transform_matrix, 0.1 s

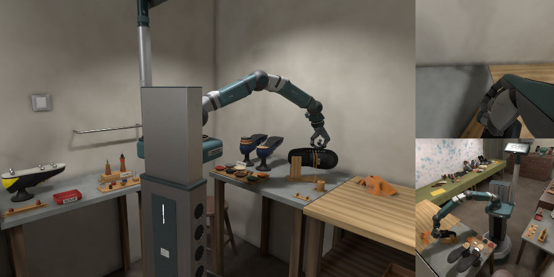R 621 -395 160, -4 37 -93, 47 -81 -35, 0, tips 18 39 106, 19 51 108, 7 45 63. Base. Camera -869 -701 495, 81 55 -19, 56 -83 0
matrix: 0.884 0.465 -0.039 0.621 0.445 -0.814 0.374 -0.395 0.142 -0.348 -0.927 0.160; gripper: 0.000; thumb: 0.018 0.039 0.106; index: 0.019 0.051 0.108; middle: 0.007 0.045 0.063
base: 0.000 0.000 0.000

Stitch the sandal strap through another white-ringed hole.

matrix: 0.879 0.473 -0.064 0.612 0.460 -0.806 0.372 -0.399 0.124 -0.356 -0.926 0.160; thumb: 0.018 0.042 0.105; index: 0.020 0.047 0.106
